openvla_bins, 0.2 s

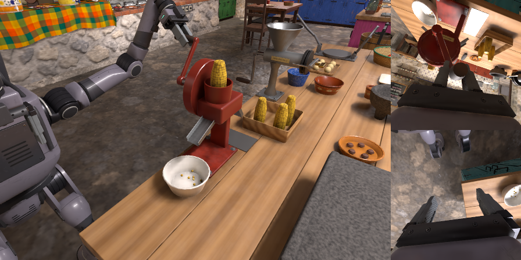R -383 41 504, 1 83 56, 61 -45 65, 94. L -28 -320 863, 52 85 -6, 60 -31 74, 32. Camera 1445, -1 -82 -57

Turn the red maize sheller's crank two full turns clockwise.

128 128 128 128 128 128 255 107 133 99 128 128 128 0
